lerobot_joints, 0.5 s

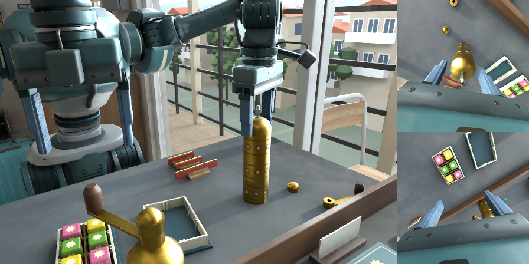R joints 117 27 -106 84 -67 90 -100, 502 -122 240, 1 0 -100, 45 89 0, 92. L joints 115 42 -113 95 -72 84 63, 482 212 173, -1 0 -100, 24 -97 -1, 69. Torso joints 389. Base. Camera 879 -215 382, -76 54 -36, 59 80 -4
{"right_j1.pos": 116.9, "right_j2.pos": 26.9, "right_j3.pos": -105.5, "right_j4.pos": 83.5, "right_j5.pos": -66.5, "right_j6.pos": 90.0, "right_j7.pos": -99.5, "right_grip.pos": 84, "left_j1.pos": 115.3, "left_j2.pos": 41.9, "left_j3.pos": -113.0, "left_j4.pos": 95.4, "left_j5.pos": -71.6, "left_j6.pos": 83.7, "left_j7.pos": 62.6, "left_grip.pos": 62, "t1.pos": 388.8, "forward.pos": 0.0, "left.pos": 0.0, "turn_left.pos": 0.0}

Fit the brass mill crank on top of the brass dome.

{"right_j1.pos": 116.9, "right_j2.pos": 26.9, "right_j3.pos": -105.5, "right_j4.pos": 83.6, "right_j5.pos": -66.5, "right_j6.pos": 90.0, "right_j7.pos": -99.5, "right_grip.pos": 84, "left_j1.pos": 117.3, "left_j2.pos": 41.7, "left_j3.pos": -111.6, "left_j4.pos": 94.0, "left_j5.pos": -69.8, "left_j6.pos": 86.7, "left_j7.pos": 61.6, "left_grip.pos": 67, "t1.pos": 388.9, "forward.pos": -0.1, "left.pos": 0.1, "turn_left.pos": 0.0}
